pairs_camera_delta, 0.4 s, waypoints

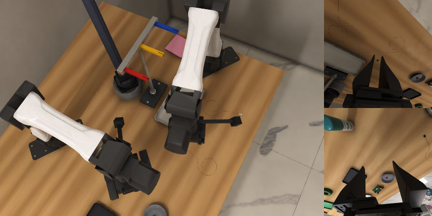R -95 163 906, 10 40 91, 95 -32 4, 75. L 122 91 941, 12 40 91, -13 91 -39, 18. Camera 1785, -12 -40 -91

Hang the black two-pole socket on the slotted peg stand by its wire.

R: position x=+0 y=+0 z=+0 rotation rx=+0.0 ry=-0.1 rz=-0.1 | L: position x=-48 y=+11 z=+27 rotation rx=+3.6 ry=+11.1 rz=+25.1
